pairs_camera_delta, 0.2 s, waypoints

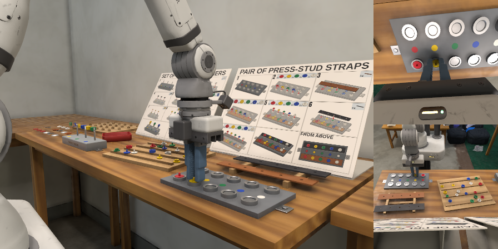R 18 101 605, 2 99 13, 68 8 -73, 14. Camera 212, -2 -99 -13

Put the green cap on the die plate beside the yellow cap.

position x=+0 y=-4 z=+0 rotation rx=+0.1 ry=+0.0 rz=+0.0
